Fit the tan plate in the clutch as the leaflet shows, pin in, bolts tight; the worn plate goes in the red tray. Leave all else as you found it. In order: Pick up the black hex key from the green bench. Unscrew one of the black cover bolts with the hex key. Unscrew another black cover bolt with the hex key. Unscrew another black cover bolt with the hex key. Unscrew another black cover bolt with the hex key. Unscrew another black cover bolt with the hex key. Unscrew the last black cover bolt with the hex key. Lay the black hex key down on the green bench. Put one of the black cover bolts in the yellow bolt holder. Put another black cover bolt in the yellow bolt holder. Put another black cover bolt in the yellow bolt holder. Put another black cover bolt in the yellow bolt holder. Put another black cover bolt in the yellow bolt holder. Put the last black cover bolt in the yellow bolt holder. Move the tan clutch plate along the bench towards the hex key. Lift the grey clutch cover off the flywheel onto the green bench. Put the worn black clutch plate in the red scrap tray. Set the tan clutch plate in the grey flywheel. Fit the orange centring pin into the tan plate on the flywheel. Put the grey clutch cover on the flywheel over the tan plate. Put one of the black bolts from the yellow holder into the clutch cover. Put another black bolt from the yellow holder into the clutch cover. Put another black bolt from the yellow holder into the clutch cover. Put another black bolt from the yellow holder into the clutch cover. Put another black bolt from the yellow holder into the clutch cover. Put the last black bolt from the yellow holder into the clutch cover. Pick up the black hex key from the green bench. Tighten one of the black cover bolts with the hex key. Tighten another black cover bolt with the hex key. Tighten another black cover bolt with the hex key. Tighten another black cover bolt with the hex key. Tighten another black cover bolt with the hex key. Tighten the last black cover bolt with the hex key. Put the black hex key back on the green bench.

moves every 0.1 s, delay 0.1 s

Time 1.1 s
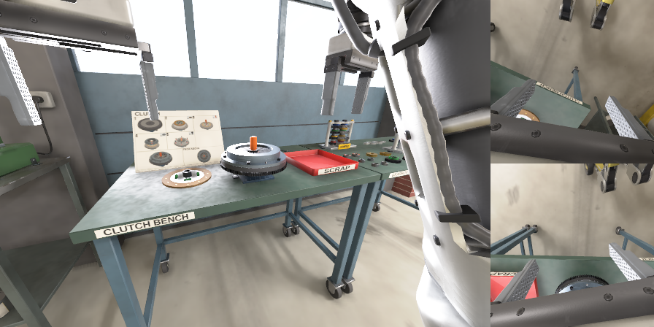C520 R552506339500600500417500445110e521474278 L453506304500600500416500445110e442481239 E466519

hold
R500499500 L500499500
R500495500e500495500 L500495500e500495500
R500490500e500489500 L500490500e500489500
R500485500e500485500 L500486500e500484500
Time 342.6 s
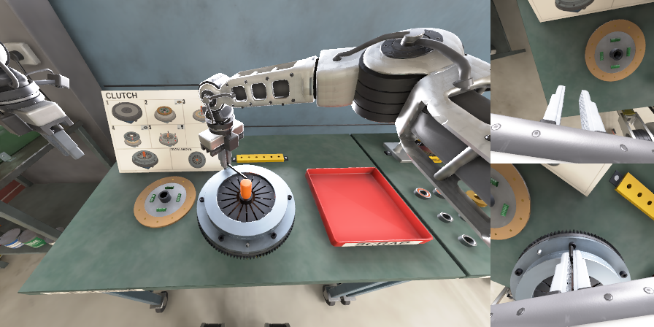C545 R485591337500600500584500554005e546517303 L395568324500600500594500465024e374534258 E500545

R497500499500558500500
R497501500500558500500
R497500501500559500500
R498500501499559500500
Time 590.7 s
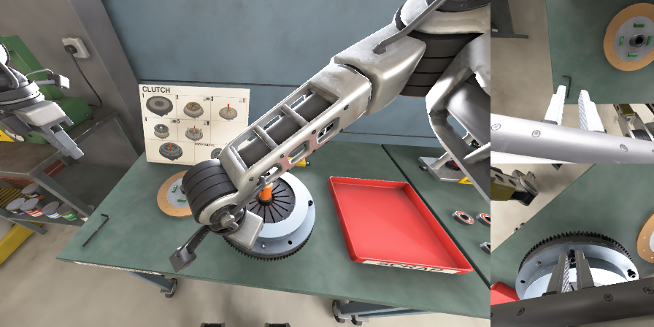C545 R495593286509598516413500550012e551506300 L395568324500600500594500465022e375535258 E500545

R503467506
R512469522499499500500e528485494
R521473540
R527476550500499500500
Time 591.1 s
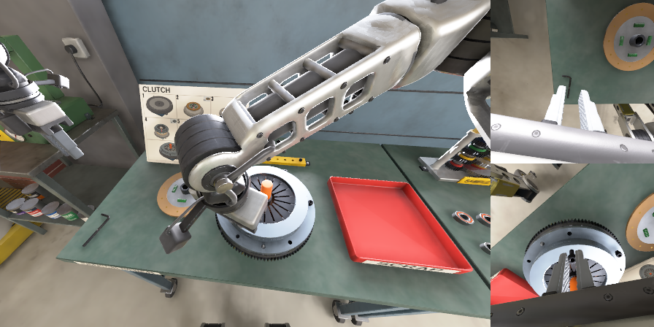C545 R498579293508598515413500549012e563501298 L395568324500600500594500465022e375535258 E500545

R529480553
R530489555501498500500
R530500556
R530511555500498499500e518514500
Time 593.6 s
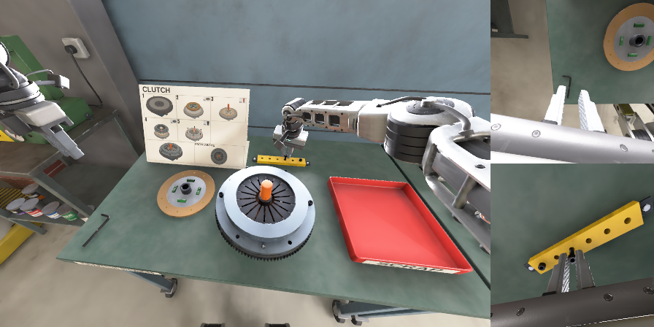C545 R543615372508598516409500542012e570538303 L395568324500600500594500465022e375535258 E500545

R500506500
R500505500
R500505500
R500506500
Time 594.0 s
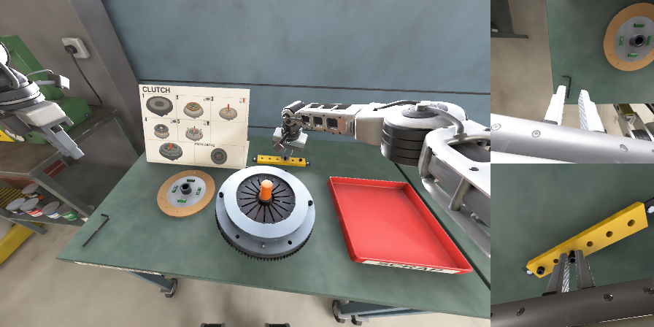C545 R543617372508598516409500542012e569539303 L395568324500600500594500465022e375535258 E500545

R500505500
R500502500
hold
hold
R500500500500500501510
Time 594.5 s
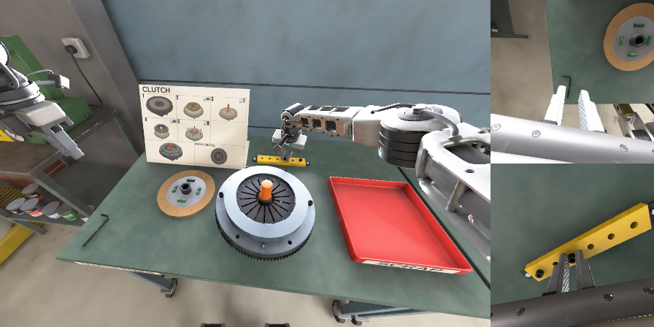C545 R543619372508598516409500542012e569540303 L395568324500600500594500465022e375535258 E500545

hold
R500500500500500500500
hold
R500497500
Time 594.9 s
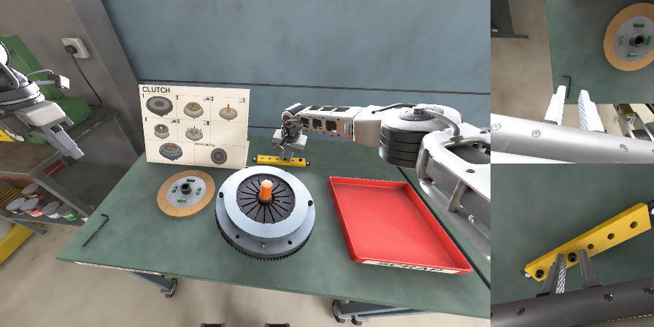C545 R543619372507598516409500542022e569540303 L395568324500600500594500465022e375535258 E500545

R500493500
R500488500
R500483500
R500478497500506500500
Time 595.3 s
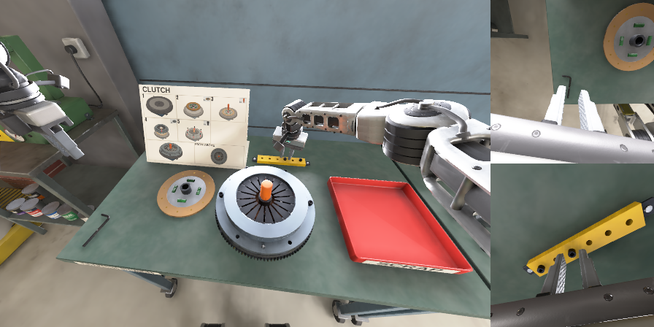C545 R543614372507598516409500542022e570537303 L395568324500600500594500465022e375535258 E500545

R498475491499516501500
R498477487498524501500
R497484485497529502500
R497490484497532502500e501488499
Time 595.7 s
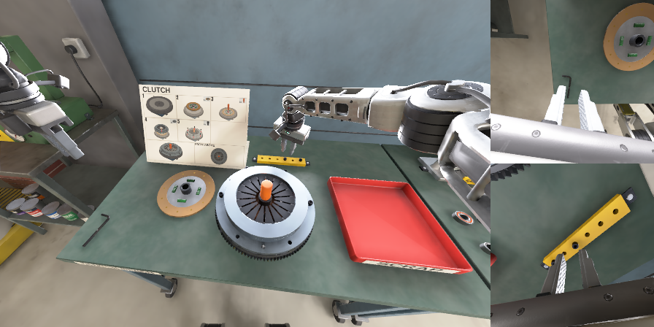C545 R542605367510599511428500569022e573531302 L395568324500600500594500465022e375535258 E500545

R496492485497533503500
R496492486498533503500
R497493487498534503500
R497493488499535503500
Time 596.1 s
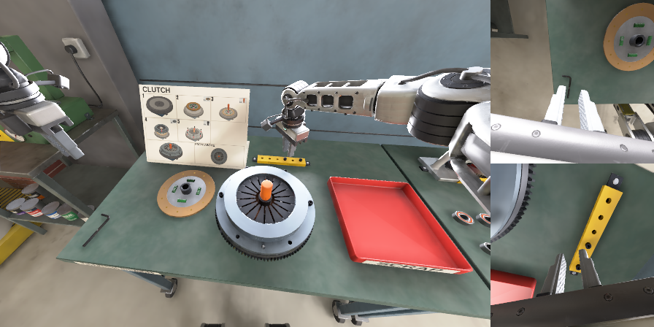C545 R540601361509600503471500596022e574527302 L395568324500600500594500465022e375535258 E500545

R496493489499534503500
R496493489500534504500
R496494490501534504500
R496494490501534504500
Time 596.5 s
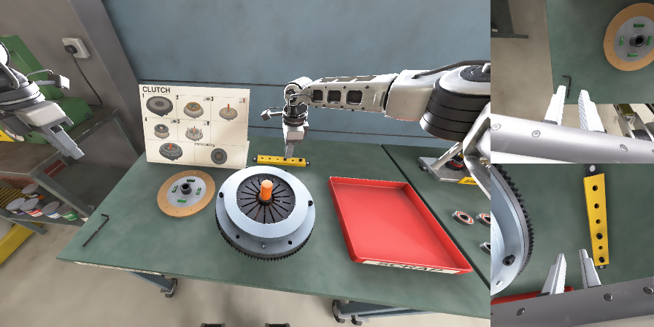C545 R538598356504600500522499598022e578525301 L395568324500600500594500465022e374535258 E500545

R496493490501535503500
R496493490501535503500e509489495
R497494490502534503500
R497494490502534503500
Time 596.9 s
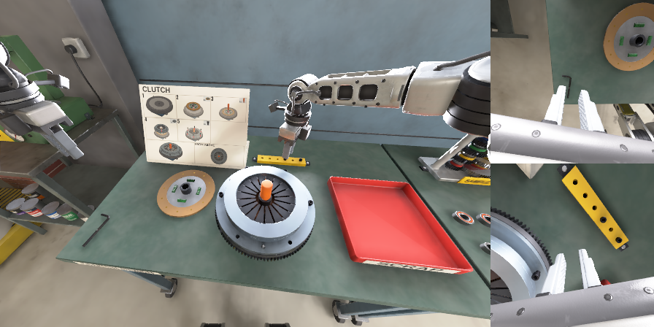C545 R537595352499600502568499574022e582520298 L395568323500600500594500465022e375535258 E500545

R497494491502535502500
R498494491502535501500
R498494491503534501500
R498494490503534501500
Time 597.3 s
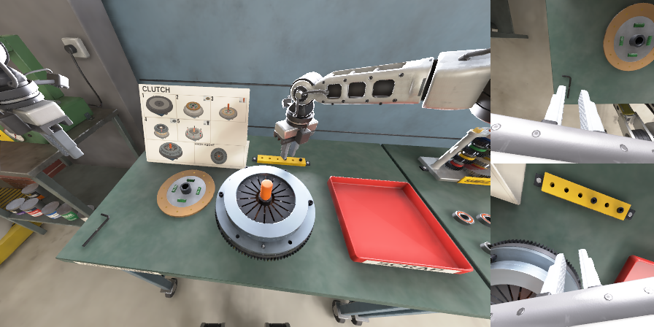C545 R536592348499600506593499536022e585517297 L395568324500600500594500465022e375535258 E500545

R498495491503534501500
R498495490503534500500
R497495488503534499500e497484497
R497494487504534499500
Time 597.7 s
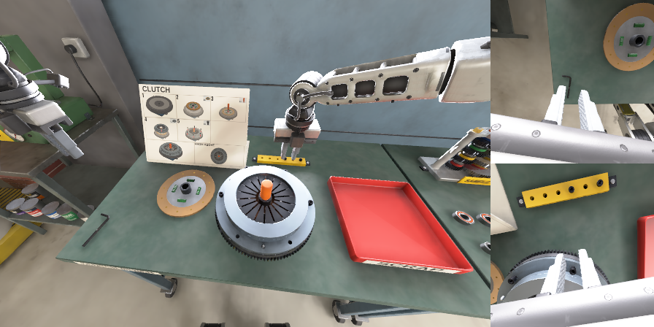C545 R534590343503599511598499479022e586511295 L395568324500600500594500465022e374535258 E500545

R497494486503534499500
R497502486502532499500
R497514487502527498500
R498521490501518498500
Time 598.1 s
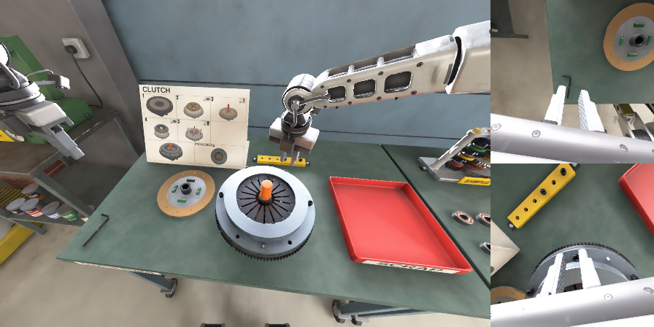C545 R533590338510599513581500441022e584508295 L395568324500600500594500465022e375535258 E500545

R498522494501508500500
R499516497
R500507499500500500500
hold
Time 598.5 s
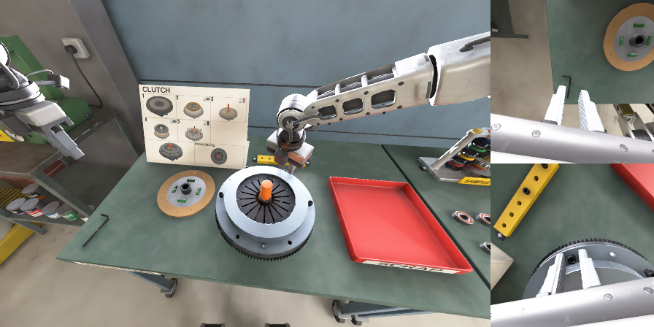C545 R532598336512598513573500432022e581510296 L395568324500600500594500465022e374535258 E500545

R500500500
hold
R500500500500500500478
hold
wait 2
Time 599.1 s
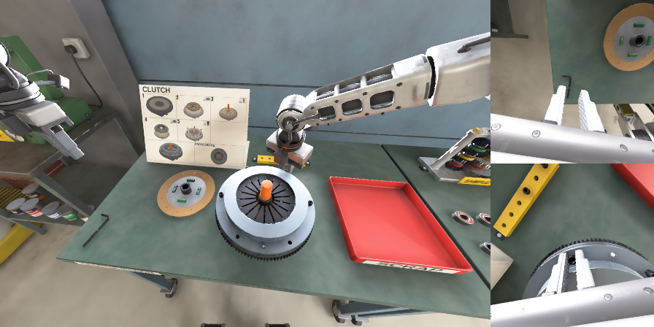C545 R532598336512598513573500432012e581511297 L395568324500600500594500465022e375535258 E500545

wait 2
R500499500500499500500
R500497500500496500500
R500497500500493500500
R500498500500492500500
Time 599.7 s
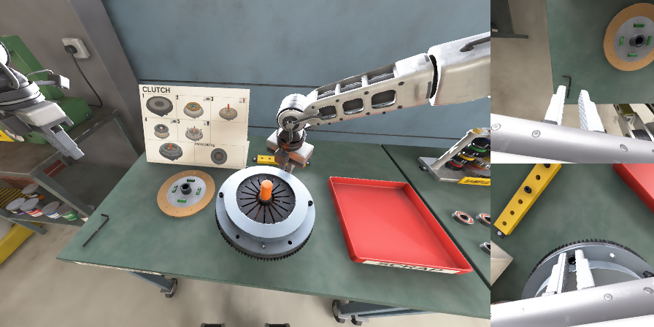C545 R533597336512598513577500436012e582510296 L395568324500600500594500465022e375535258 E500545

R500499500500491500500
R500499500500491500500
R500499500500492500500
R499499501500494500500
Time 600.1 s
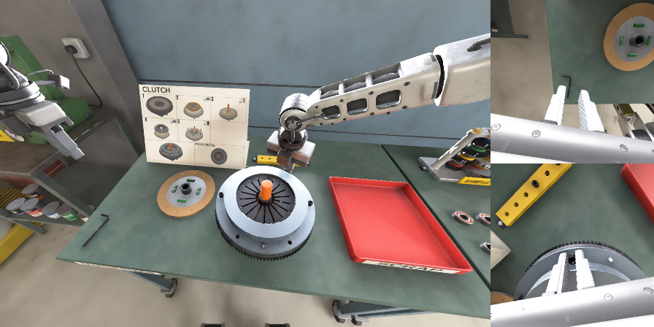C545 R533597336510598514584499445012e583510296 L395568324500600500594500465022e375535258 E500545

R499491501500496500500
R500479500e502487494
R505474507
R512478522
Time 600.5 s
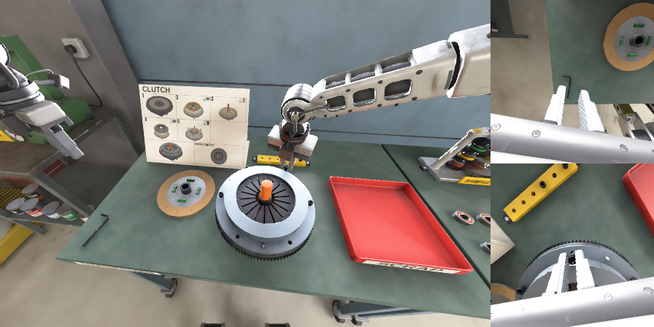C545 R533591336509598515587500450012e584507295 L395568324500600500594500465022e375535258 E500545

R518494536499499500500
R522517544
R523533548501499500500
R523538548501498500500
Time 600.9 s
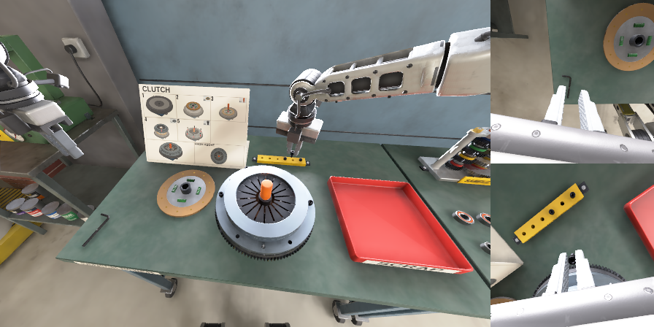C545 R542594355509599514587499451012e583514297 L395568324500600500594500465022e375535258 E500545

R522538544
R519536538
R513532527
R506526514
